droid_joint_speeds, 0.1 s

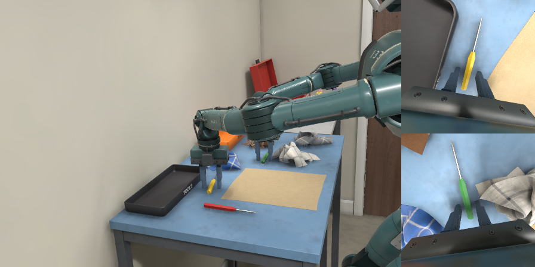R joints 70 45 -86 96 75 -82 -42, 469 -212 14, 0 1 -100, -100 -6 0, 32. L joints 77 9 -92 54 82 -80 -33, 570 56 14, 0 0 -100, -98 -18 0, 36. Torso joints 373. Base. Camera 142 1076 499, 39 -88 -28, -92 -39 -7

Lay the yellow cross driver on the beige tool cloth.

[0.00, 0.00, 0.00, 0.00, 0.00, 0.00, 0.00, 0.74, 0.00, 0.00, 0.00, 0.00, 0.00, 0.00, 0.00, 0.71, 0.000, 0.000, 0.000, 0.00]
